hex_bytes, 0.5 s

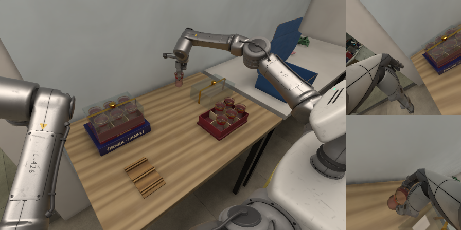R 48 574 1021, -1 100 0, 11 0 99, 44, tips 13 18 134, 26 79 135, 7 79 135, -11 45 62. L -356 425 384, 0 100 0, 66 0 -75, 104, tips 9 10 133, 25 -112 135, 6 -113 135, -11 -113 131. Base. Camera 700, 1 66 75, 100 -2 0

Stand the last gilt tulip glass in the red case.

5D74C44AE800800800B6480080080080080080080080080080081C7F27FF8047FE800800800000800800800800800800800800800800800800800800800
